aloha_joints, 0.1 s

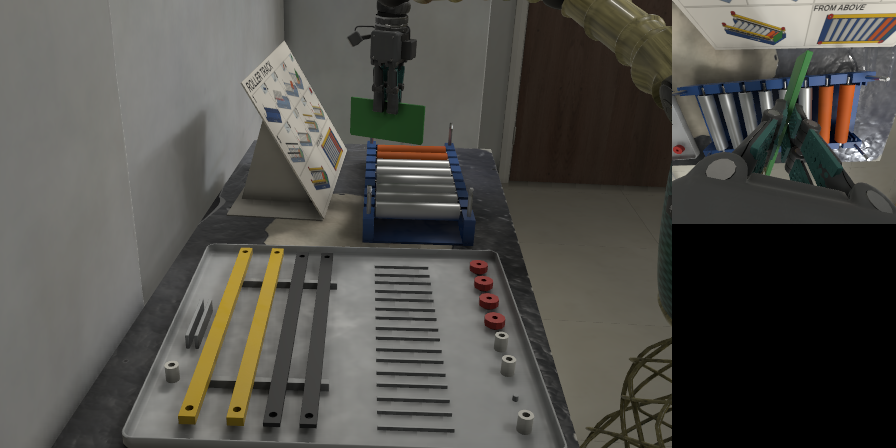R joints 146 72 44 116 -73 -91 63, 599 -445 954, 2 0 -100, -42 -91 -1, 6. Torso joints 479. Base. Camera 720 989 1335, -1 -91 -41, -100 1 1
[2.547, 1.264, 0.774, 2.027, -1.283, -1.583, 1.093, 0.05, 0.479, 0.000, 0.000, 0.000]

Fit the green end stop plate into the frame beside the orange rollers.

[2.606, 1.370, 0.752, 2.015, -1.329, -1.677, 0.907, 0.00, 0.479, 0.000, 0.000, 0.000]
